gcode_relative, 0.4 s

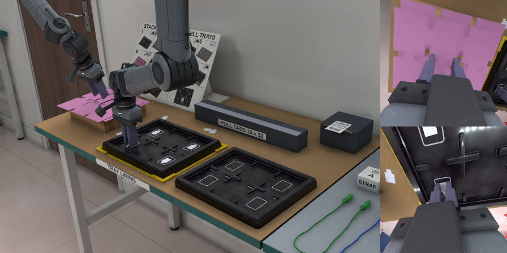R 117 86 23, 0 0 -100, -1 -100 0, 12. L 197 347 106, 34 3 -94, 5 -100 -1, 38. Base. Camera -727 -1087 732, 62 66 -42, 70 -71 -7

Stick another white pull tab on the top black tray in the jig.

T1 G91 G1 X-1.1 Y-0.3 Z1.8 A0.0 B0.4 C0.0 S12.4
